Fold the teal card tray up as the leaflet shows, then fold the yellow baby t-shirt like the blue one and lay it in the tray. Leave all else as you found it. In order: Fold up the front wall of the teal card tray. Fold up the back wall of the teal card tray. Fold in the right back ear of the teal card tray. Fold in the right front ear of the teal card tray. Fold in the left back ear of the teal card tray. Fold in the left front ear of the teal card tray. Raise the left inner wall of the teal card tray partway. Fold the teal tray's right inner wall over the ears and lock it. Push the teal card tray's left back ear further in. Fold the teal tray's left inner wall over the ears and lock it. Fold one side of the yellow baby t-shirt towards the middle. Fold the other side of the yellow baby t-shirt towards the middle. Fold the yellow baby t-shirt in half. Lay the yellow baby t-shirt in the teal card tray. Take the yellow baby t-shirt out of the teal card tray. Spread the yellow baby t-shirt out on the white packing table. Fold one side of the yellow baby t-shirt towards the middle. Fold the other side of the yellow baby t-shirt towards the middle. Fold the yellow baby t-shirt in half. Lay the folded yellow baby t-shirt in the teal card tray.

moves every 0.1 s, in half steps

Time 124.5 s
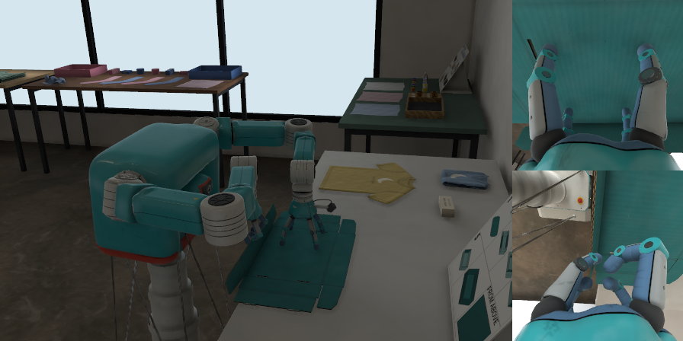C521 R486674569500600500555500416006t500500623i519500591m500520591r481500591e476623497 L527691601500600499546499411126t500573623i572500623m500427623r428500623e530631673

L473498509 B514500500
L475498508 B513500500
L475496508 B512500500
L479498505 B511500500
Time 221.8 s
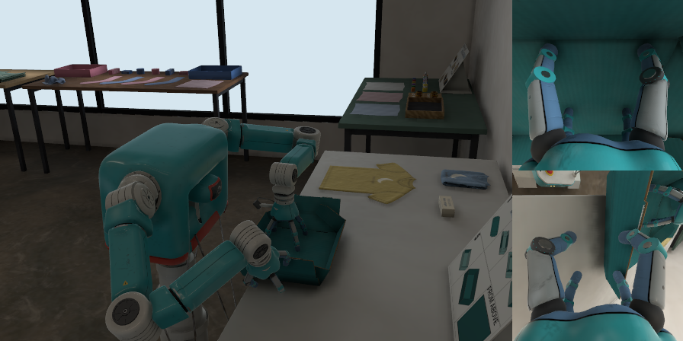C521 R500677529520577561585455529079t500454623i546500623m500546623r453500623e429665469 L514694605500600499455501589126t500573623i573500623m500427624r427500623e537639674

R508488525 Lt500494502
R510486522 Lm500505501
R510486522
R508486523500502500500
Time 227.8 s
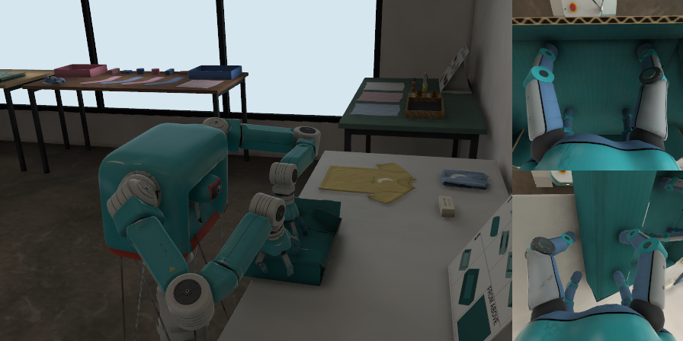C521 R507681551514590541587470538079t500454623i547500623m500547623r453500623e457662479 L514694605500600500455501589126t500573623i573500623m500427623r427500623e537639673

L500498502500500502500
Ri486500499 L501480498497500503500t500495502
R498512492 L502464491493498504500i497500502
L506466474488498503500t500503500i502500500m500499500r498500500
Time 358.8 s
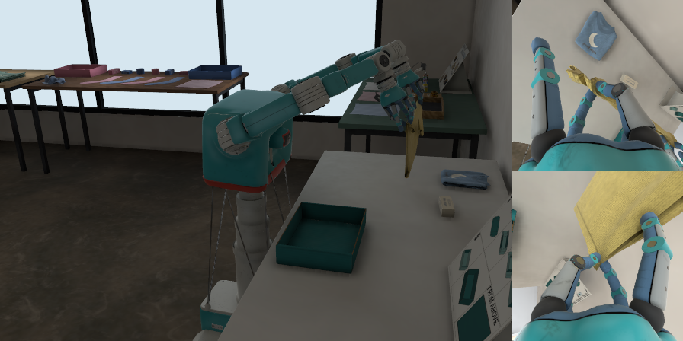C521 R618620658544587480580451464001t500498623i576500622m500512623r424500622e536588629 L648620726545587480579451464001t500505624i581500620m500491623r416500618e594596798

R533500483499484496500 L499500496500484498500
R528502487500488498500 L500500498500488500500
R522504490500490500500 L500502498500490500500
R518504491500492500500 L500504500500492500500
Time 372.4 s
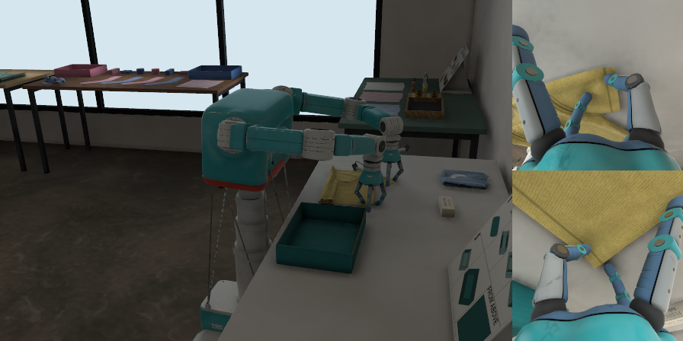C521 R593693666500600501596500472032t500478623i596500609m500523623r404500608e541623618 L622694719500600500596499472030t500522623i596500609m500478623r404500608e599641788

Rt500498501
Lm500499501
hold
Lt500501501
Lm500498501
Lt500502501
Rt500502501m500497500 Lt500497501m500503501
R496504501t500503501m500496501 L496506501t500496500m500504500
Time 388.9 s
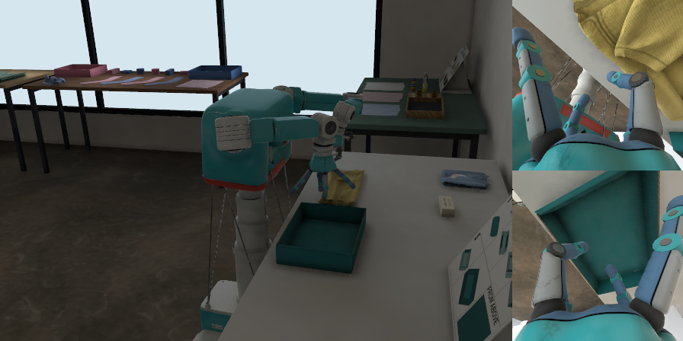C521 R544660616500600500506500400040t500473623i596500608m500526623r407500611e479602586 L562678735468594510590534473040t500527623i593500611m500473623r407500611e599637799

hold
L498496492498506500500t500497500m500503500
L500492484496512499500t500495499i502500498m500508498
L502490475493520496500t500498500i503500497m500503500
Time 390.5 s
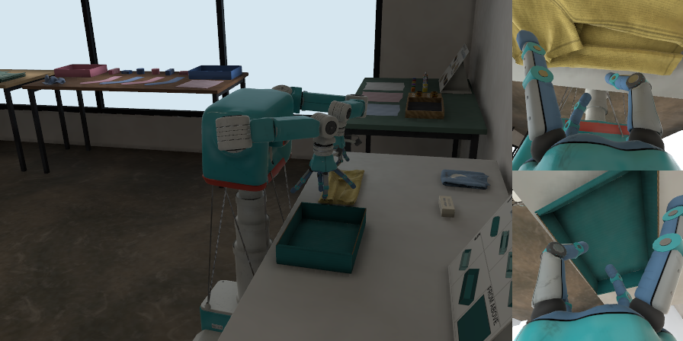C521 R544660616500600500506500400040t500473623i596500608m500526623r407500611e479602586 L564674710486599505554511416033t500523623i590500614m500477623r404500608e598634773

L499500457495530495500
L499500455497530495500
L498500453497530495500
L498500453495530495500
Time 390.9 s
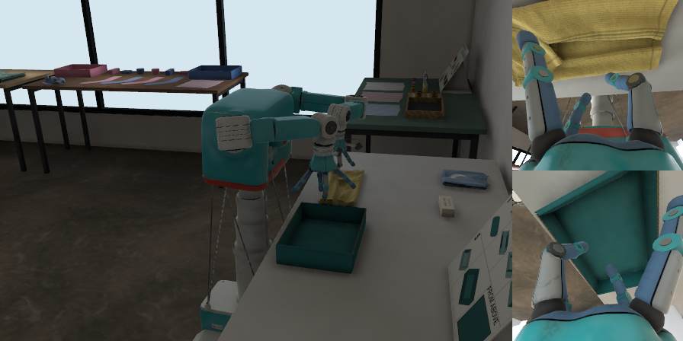C521 R544660616500600500506500400040t500473623i596500608m500526623r407500611e479602586 L564674700491599504534507406033t500523623i590500614m500477623r404500608e596632764

L498502453495528495500
L498502453497530495500
L497502453497530495500
L497504455495530495500
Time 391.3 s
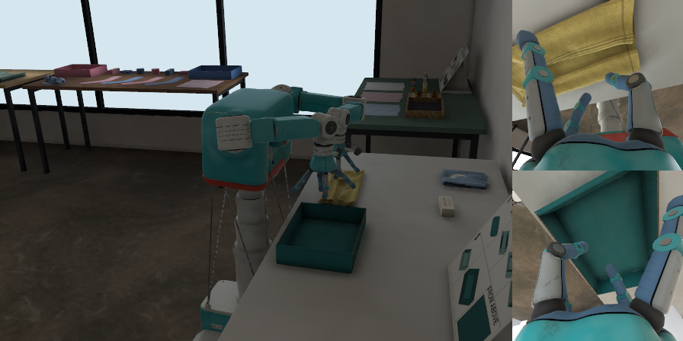C521 R544660616500600500506500400040t500473623i596500608m500526623r407500611e479602586 L564675689495600503512504401033t500523623i590500614m500477623r404500608e592631755

L498504457495530495500
L497506462495530495500
L497510464497530497500
L497520462497530497500
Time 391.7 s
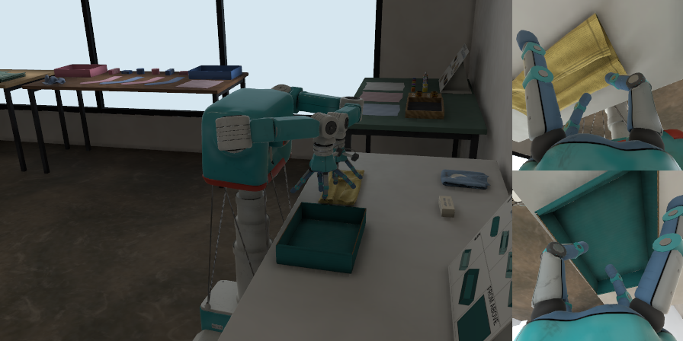C521 R544660616500600500506500400040t500473623i596500608m500526623r407500611e479602586 L564677682499600501492501400033t500523623i590500614m500477623r404500608e588630748

L496532460498528499500
L496536468498522499500
L497532480498514500500
L498518492500508500500
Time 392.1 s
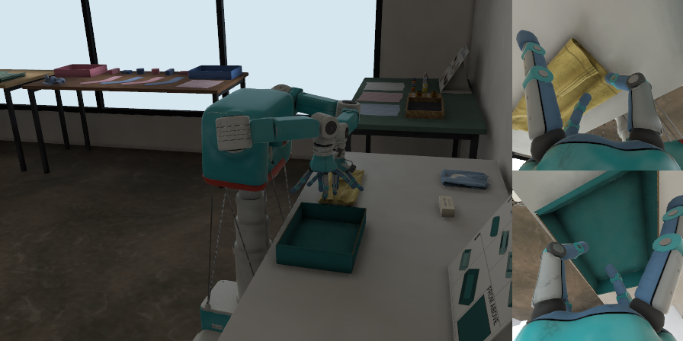C521 R544660616500600500506500400040t500473623i596500608m500526623r407500611e479602586 L563685674500600500473500404033t500523623i590500614m500477623r404500608e584633743

hold
hold
hold
hold
L500504500
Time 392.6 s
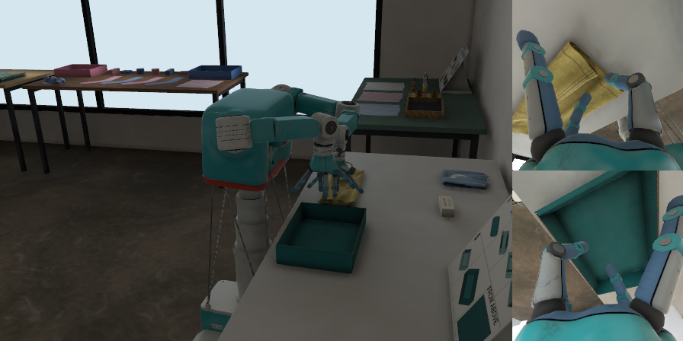C521 R544660616500600500506500400040t500473623i596500608m500526623r407500611e479602586 L563686673500600500472500404033t500523623i590500614m500477623r404500608e584634743

L500512500
L498518500
L499518502
L499518502
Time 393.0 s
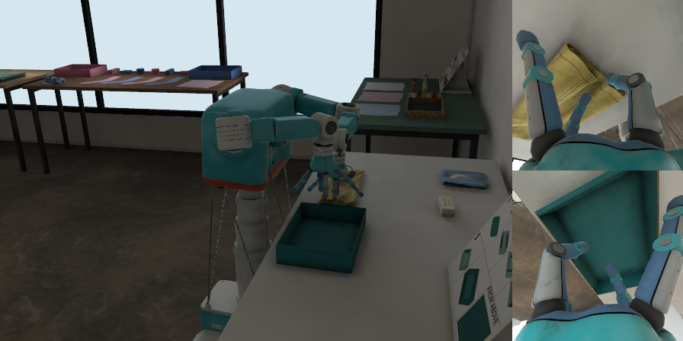C521 R544660616500600500506500400040t500473623i596500608m500526623r407500611e479602586 L564690673500600500472500404033t500523623i590500614m500477623r404500608e584636743

L499514502
L498508500
hold
L500498500
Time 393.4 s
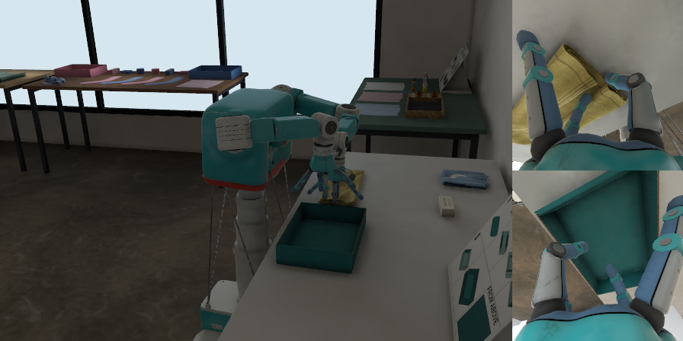C521 R544660616500600500506500400040t500473623i596500608m500526623r407500611e479602586 L564692673500600500472500404033t500523623i590500614m500477623r404500608e584637743

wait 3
L498498500
L498502500
L498504500
L499504502
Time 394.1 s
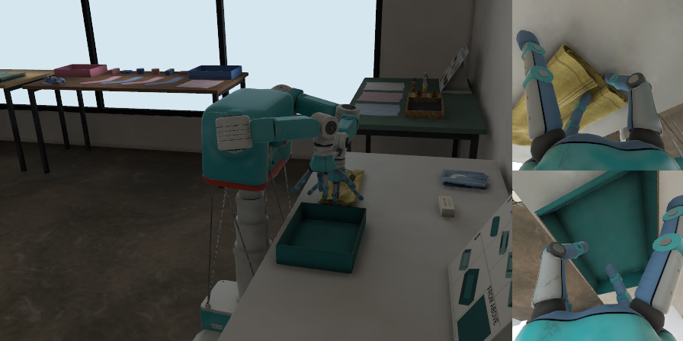C521 R544660616500600500506500400040t500473623i596500608m500526623r407500611e479602586 L564693673500600500472500404033t500523623i590500614m500477623r404500608e584637743

L499504502
L500504500
L500504500
L498504500
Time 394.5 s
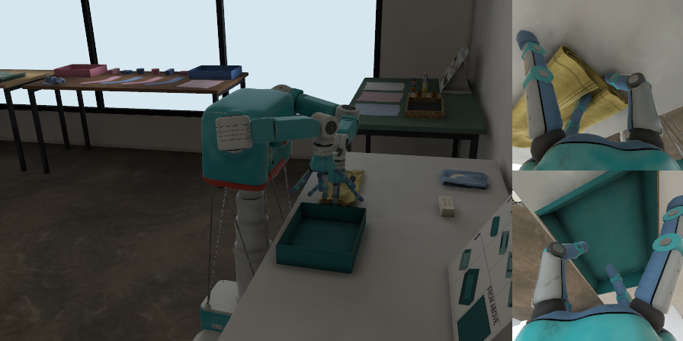C521 R544660616500600500506500400040t500473623i596500608m500526623r407500611e479602586 L564694674500600500472500404033t500523623i590500614m500477623r404500608e584638743

L498506500
Lm500499501
L498504500
Lm500499502
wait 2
Lm500498502
L499504502t500495500i506500495m500504501
L499504504
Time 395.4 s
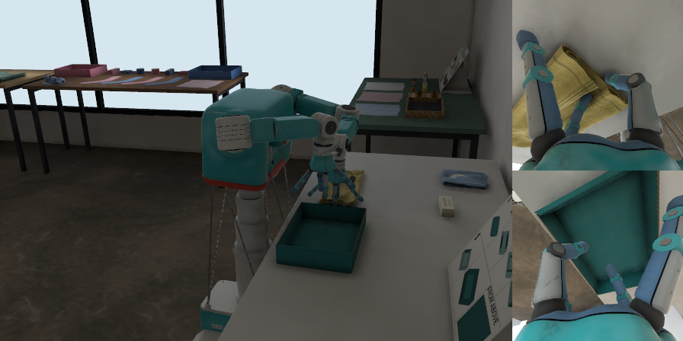C521 R544660616500600500506500400040t500473623i596500608m500526623r407500611e479602586 L564694674500600501472501404032t500523623i591500613m500478623r404500608e584638743

L500504506t500495500m500504500
L500504506t500495500m500504501
L500502506t500495500m500503501
L500504506t500495500m500503501
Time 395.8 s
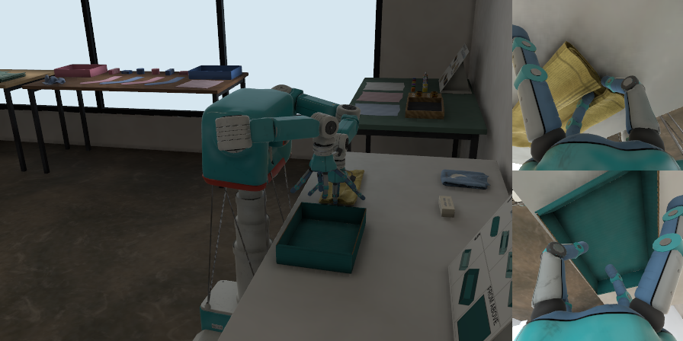C521 R544660616500600500506500400040t500473623i596500608m500526623r407500611e479602586 L564694675500600500472500404018t500516623i596500609m500484622r404500608e584638744

L500504506t500495500m500503501
L500504506t500495500m500503501
L500504506t500495500m500503501
L500504508t500495500m500503501
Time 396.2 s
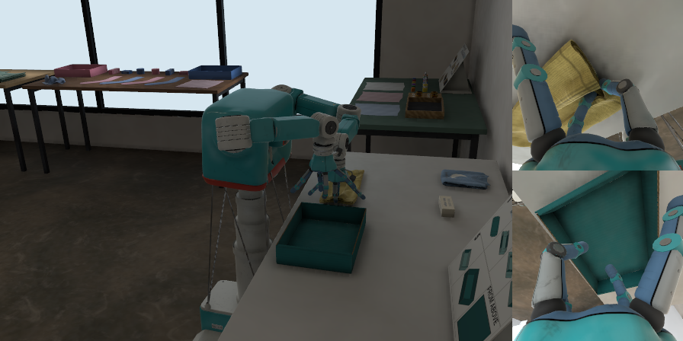C521 R544660616500600500506500400040t500473623i596500608m500526623r407500611e479602586 L564694676500600500472500404008t500510623i596500609m500489622r404500608e585638745

L500504508t500495500m500503501
L500504508t500495500m500503501
Lt500494500m500503501
L501504506t500498499m500504500
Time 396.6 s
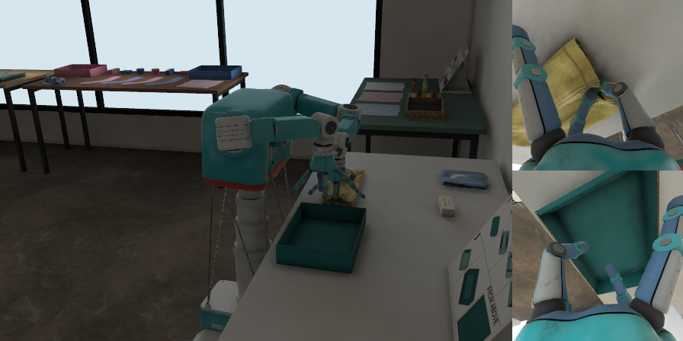C521 R544660616500600500506500400040t500473623i596500608m500526623r407500611e479602586 L564694677500600500472500404002t500507625i596500609m500492623r404500608e586638746

Lt500496498m500502499
Lt500487493i499500501m500514492r502500502
Lt500478487i496500503m500524483r504500504
L499504502t500473481i494500505m500531475r505500504
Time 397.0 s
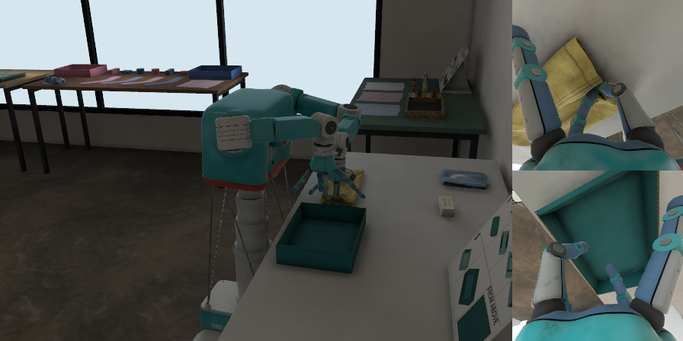C521 R544660616500600500506500400040t500473623i596500608m500526623r407500611e479602586 L565694677500600500472500404000t500506625i595500610m500493623r405500610e586638746

Lt500474481i495500504r505500504
Li495500504r505500504
Li495500504r505500504
L499498502i494500504r506500504
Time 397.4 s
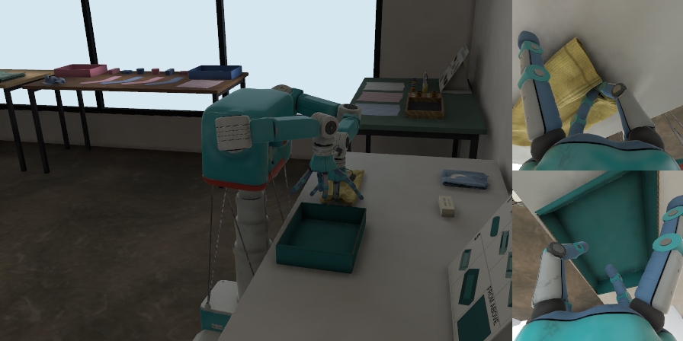C521 R544660616500600500506500400040t500473623i596500608m500526623r407500611e479602586 L565694677500600500472500404000t500506625i589500615m500493623r411500614e586638746

L499488504r506500504
L501478506i497500502r505500503
L501470506i496500502r505500503
L502468508i496500502
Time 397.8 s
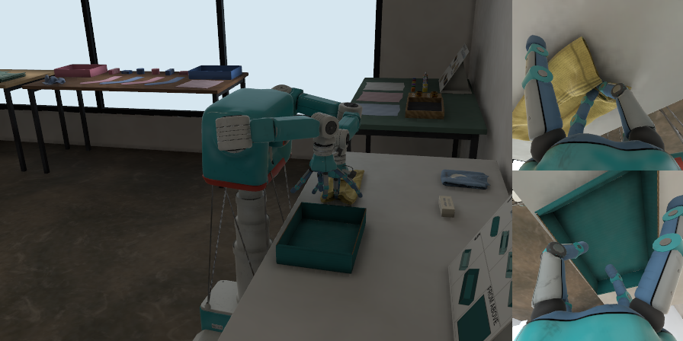C521 R544660616500600500506500400040t500473623i596500608m500526623r407500611e479602586 L565690678500600500472500404000t500506625i584500618m500493623r417500619e587636747

L502466510r503500502
L503462514i496500502r502500501
L504458516i496500502
L505456519
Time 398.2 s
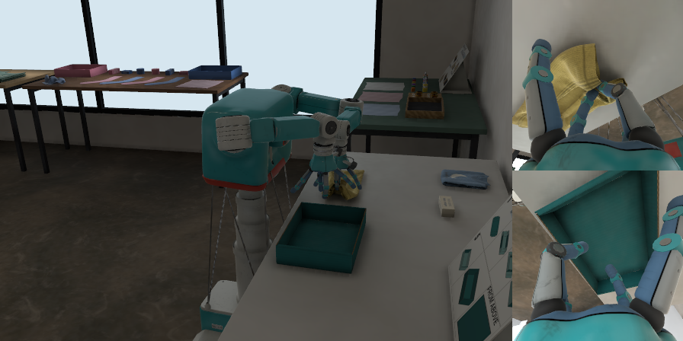C521 R544660616500600500506500400040t500473623i596500608m500526623r407500611e479602586 L566683681500600500472500404000t500506625i579500621m500493623r421500621e589632749

L506454525i497500501r501500500
L507452529
L508456531r502500501
L508462531r503500501
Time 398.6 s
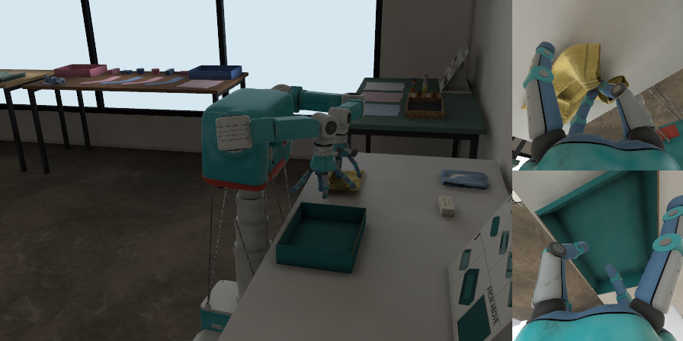C521 R544660616500600500506500400040t500473623i596500608m500526623r407500611e479602586 L567674686500600500472500404000t500506625i576500622m500493623r422500621e592627754

L510466532498500500500
L511470534496500501500
L509472537495500503500
L510474539493500504500
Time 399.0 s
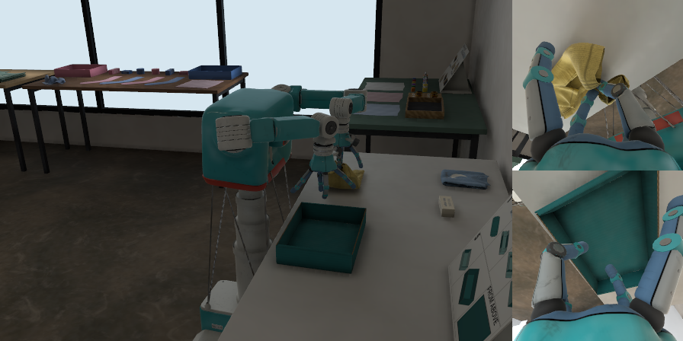C521 R544660616500600500506500400040t500473623i596500608m500526623r407500611e479602586 L570667694499600497472497404000t500506625i575500622m500493623r425500622e595625762

L512478540490500502500
L508484533492500502500
L502492516
hold
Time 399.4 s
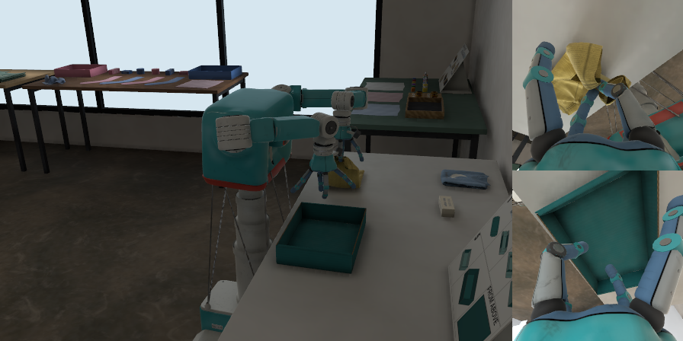C521 R544660617500600500506500400040t500473623i596500608m500526623r407500611e479602586 L572664700498600492472491404000t500506625i575500622m500493623r425500622e598625771

hold
hold
hold
hold
L504492516492500502500
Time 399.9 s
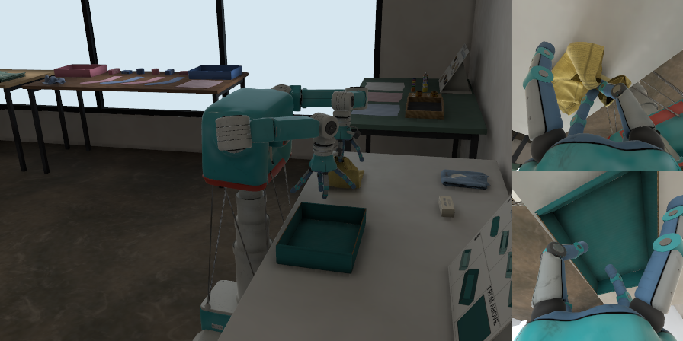C521 R544660616500600500506500400040t500473623i596500608m500526623r407500611e479602586 L572664700497600492472492404000t500506625i575500622m500493623r425500622e598625771

L510488531484500504500
L512488540483498504500
L510490541483500506500
L510494539481500507500
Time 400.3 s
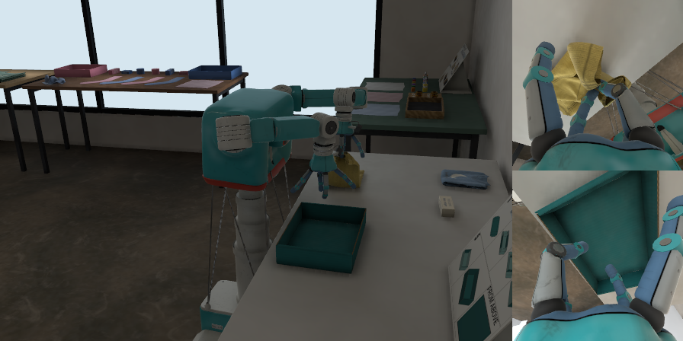C521 R544660616500600500506500400040t500473623i596500608m500526623r407500611e479602586 L574662707494598480472480406000t500506625i575500622m500493623r425500622e600627784

L510498541481500507500
L510500541481500507500
L510504541479500507500
L511508543477500506500e485542586
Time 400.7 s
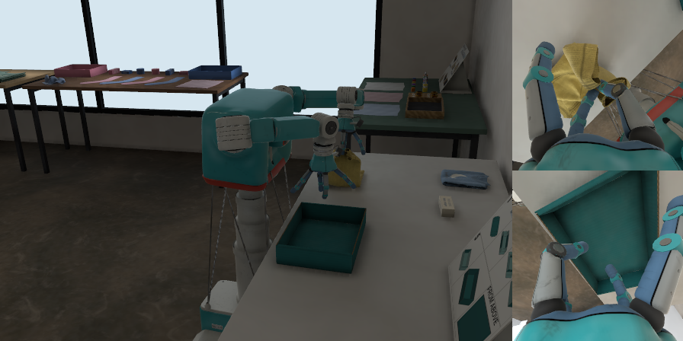C521 R544660616500600500506500400040t500473623i596500608m500526623r407500611e479602586 L577663715490593466474464410000t500506625i575500622m500494623r425500622e599633801

L511512545477500506500
L511516543477500508500
L510516541479500507500
L510518541481500507500
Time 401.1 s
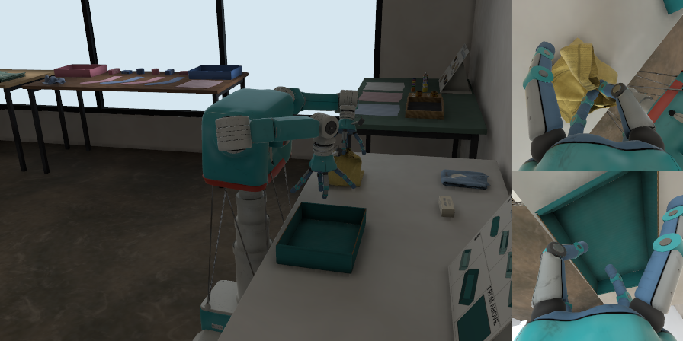C521 R544660616500600500506500400040t500473623i596500608m500526623r407500611e479602586 L579666724485586451476449418000t500506625i575500622m500494623r425500622e593641819

L510520539481500507500
L509522535483500504500
L509522535484500504500
L509524535484500504500
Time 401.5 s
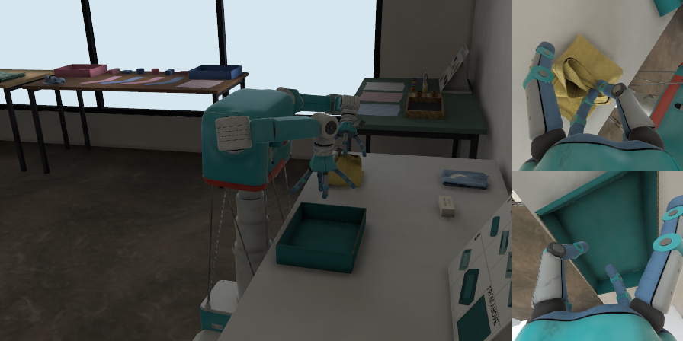C521 R544660616500600500506500400040t500473623i596500608m500526623r407500611e479602586 L582671732482578440478438425000t500506625i575500622m500494623r425500622e585646834

L509528535485500506500
L508530533487500505500
L507528529490500502500
L504516517494500501500
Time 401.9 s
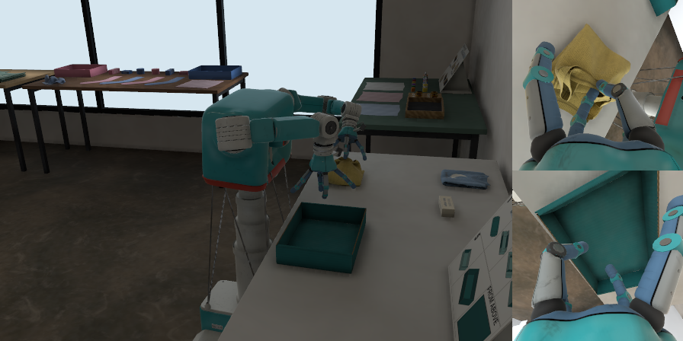C521 R544660616500600500506500400040t500473623i596500608m500526623r407500611e479602586 L584677739480572433480430431000t500507625i575500622m500494623r425500622e576649844

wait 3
L498498500
hold
hold
L498498500
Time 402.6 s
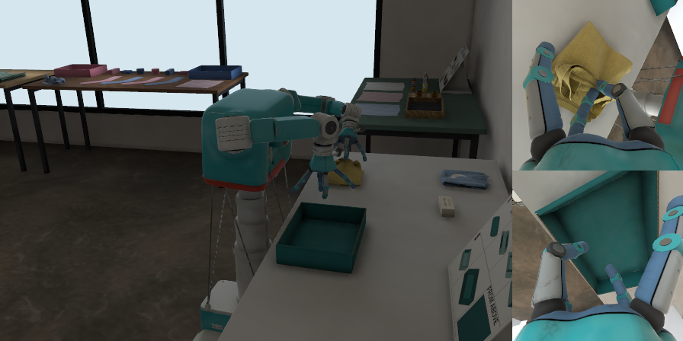C521 R544660616500600500506500400040t500473623i596500608m500526623r407500611e479602586 L584678739480571432480429432000t500507625i575500622m500494623r425500622e575650845

L499500504496500501500
L504504516488500503500
L506508523483500504500
L504510524483500504500
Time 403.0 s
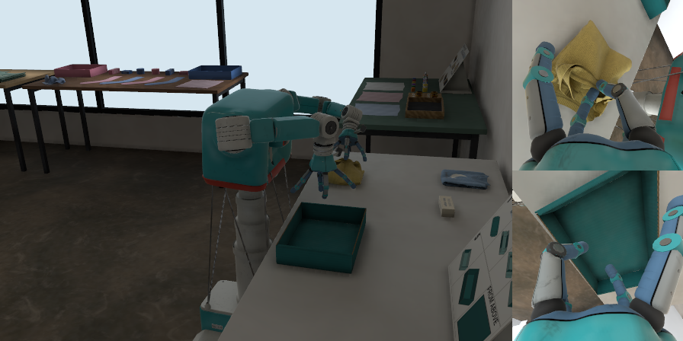C521 R544660617500600500506500400040t500473623i596500608m500526623r407500611e479602586 L585680743478564426482423439000t500507625i575500622m500494622r425500622e570651848

L505510519483500506500
L504510517483500506500
L504510516483498504500
L503510514484498504500
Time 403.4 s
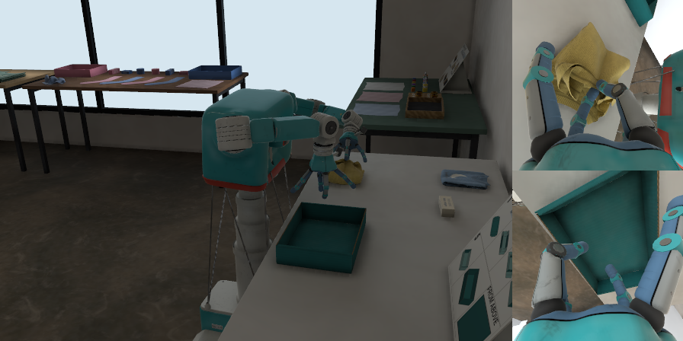C521 R544660616500600500506500400040t500473623i596500608m500526623r407500611e479602586 L586682746476555420485416447000t500507625i575500622m500494622r425500622e563655852

L502508510488500503500
hold
L499500502498500500500
hold
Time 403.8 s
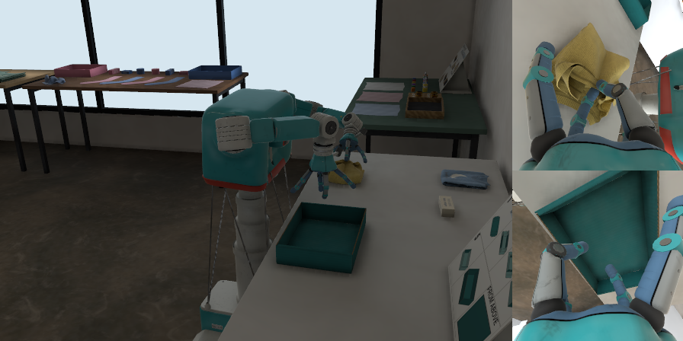C521 R544660616500600500506500400040t500473623i596500608m500526623r407500611e479602586 L586683747476550417486413452000t500507625i575500622m500494622r425500622e561658853

hold
hold
hold
hold
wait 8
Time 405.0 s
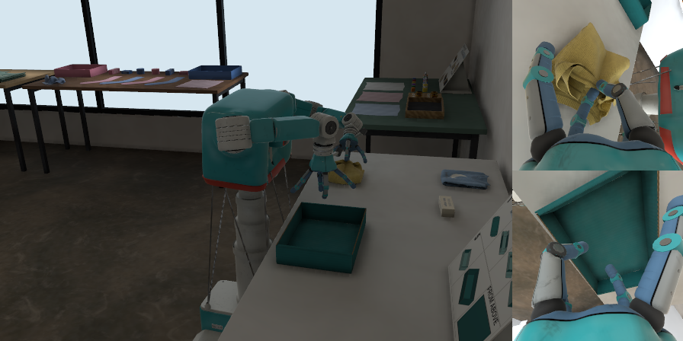C521 R544660616500600500506500400040t500473623i596500608m500526623r407500611e479602586 L586683747476550417486413452000t500507625i575500622m500494622r425500622e561658853

Lt500479485i502500499m500525481r497500499
L500496502t500496493i510500495m500507493r490500495
L501496506t500514498i516500491m500486500r483500489
L502496510t500519499i515500491m500479501r485500490
L504494517502500500500t500520500i510500492m500476502r489500492
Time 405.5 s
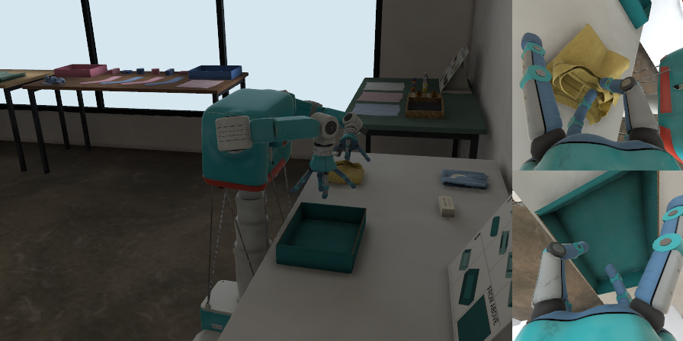C521 R544660616500600500506500400040t500473623i596500608m500526623r407500611e479602586 L586683748476550417486413452010t500513622i587500616m500490621r413500615e560657854

L507490527506500499500t500510500i506500495m500487501
L509486535512500497500t500502500m500495501r496500497
L510484539514500497500m500500501
L509480537515500494500i503500497
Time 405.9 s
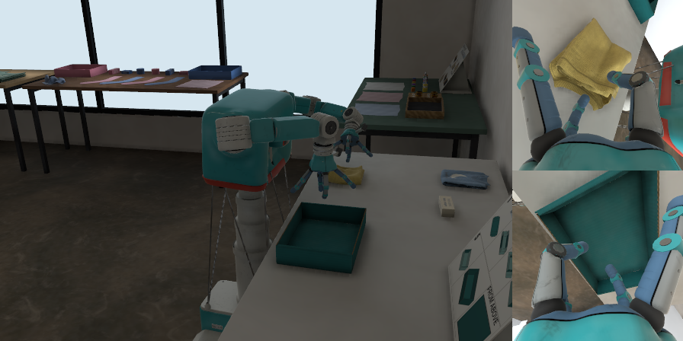C521 R544660616500600500506500400040t500473623i596500608m500526623r407500611e479602586 L588681754477555420485417447041t500527623i594500611m500473623r404500609e559651857

L508478533517500494500
L507474527519502495500
L506472525519500495500
L506468525521500493500i502500498
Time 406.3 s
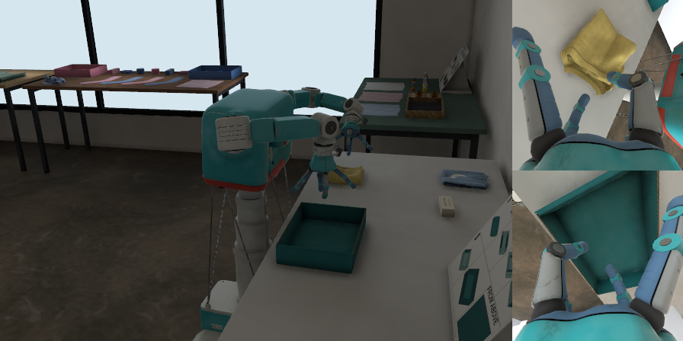C521 R544660616500600500506500400040t500473623i596500608m500526623r407500611e479602586 L590677761479566428482425437040t500526623i594500611m500473623r404500608e559641859

L506464523525500492500
L505460521527500493500
L505460519525500494500i502500498
L503472512515500494500
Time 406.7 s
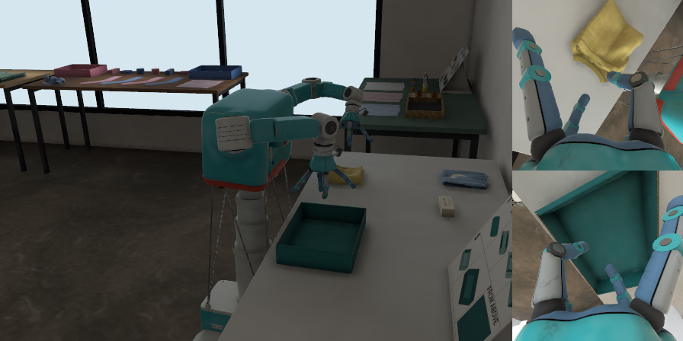C521 R544660616500600500506500400040t500473623i596500608m500526623r407500611e479602586 L592669767483580443478440423040t500526623i593500612m500473623r404500608e562630858

hold
Li502500498
hold
R499498502t500503500m500498500r497500497 Li504500496
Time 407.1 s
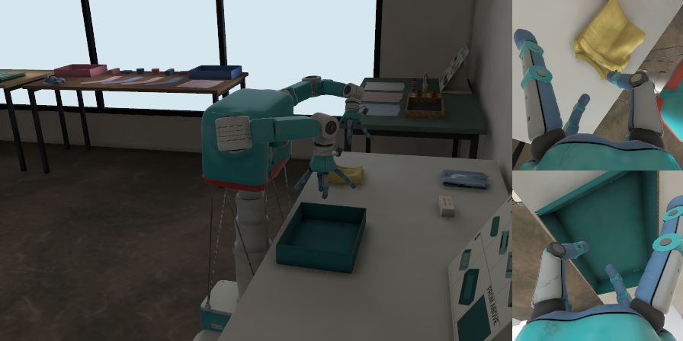C521 R544660616500600500506500400040t500473623i596500608m500526623r407500611e479602586 L592668767484582445477442421040t500526623i592500612m500473623r404500608e562629858

R504498517500502500500t500505498i499500501m500492497r498500498
R511498536500504500500t500502500i501500500m500498500r497500497e528488505
R519498557500506500500t500506498i499500501m500491497r498500498e548488509
R523498575500508500500t500499501i499500500m500502501r496500497
